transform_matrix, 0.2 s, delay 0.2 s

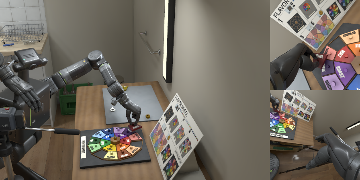R 266 -274 394, -1 1 -100, 100 0 -1, 96, tips 15 -12 123, 21 106 124, 4 106 125, -13 107 122, -28 104 102. L 594 189 82, -1 1 -100, -100 -6 1, 2, tips 15 -33 124, 16 -55 126, 6 -45 63, -10 -43 56, -22 -42 51. Base. Camera 1021 -1233 997, -25 87 -43, 96 28 -1
right matrix: -0.001 1.000 -0.007 0.266 1.000 0.001 0.006 -0.274 0.006 -0.007 -1.000 0.394; gripper: 0.096; thumb: 0.015 -0.012 0.123; index: 0.021 0.106 0.124; middle: 0.004 0.106 0.125; ring: -0.013 0.107 0.122; little: -0.028 0.104 0.102
left matrix: 0.058 -0.998 -0.008 0.594 -0.998 -0.058 0.007 0.189 -0.007 0.008 -1.000 0.082; gripper: 0.002; thumb: 0.015 -0.033 0.124; index: 0.016 -0.055 0.126; middle: 0.006 -0.045 0.063; ring: -0.010 -0.043 0.056; little: -0.022 -0.042 0.051
base: 0.000 0.000 0.000

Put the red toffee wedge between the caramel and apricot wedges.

right matrix: -0.001 1.000 -0.007 0.267 1.000 0.001 0.006 -0.275 0.006 -0.007 -1.000 0.393
left matrix: 0.554 -0.832 -0.008 0.626 -0.832 -0.554 0.006 0.122 -0.009 0.004 -1.000 0.081; gripper: 0.000; thumb: 0.018 -0.045 0.120; index: 0.018 -0.043 0.122; middle: 0.006 -0.045 0.062; ring: -0.010 -0.042 0.056; little: -0.021 -0.041 0.052
